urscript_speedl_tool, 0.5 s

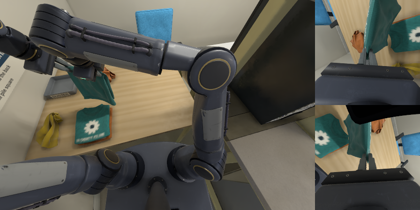R -241 293 339, -20 85 49, 13 -47 87, 6. L -377 296 367, 8 88 46, -14 47 -87, 7. Base. Head -5 58. Camera 585, 0 85 53, 100 0 0

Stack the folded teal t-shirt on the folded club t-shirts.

speedl(in_tool([0.098, -0.001, 0.033, 0.09, 0.25, -0.44]), a=5) # right
rq_move(245) # right
speedl(in_tool([-0.095, 0.064, -0.028, 0.04, -0.26, -0.45]), a=5) # left
rq_move(241) # left
set_base([0.000, 0.000, 0.000])
set_head([0.00, 0.00])
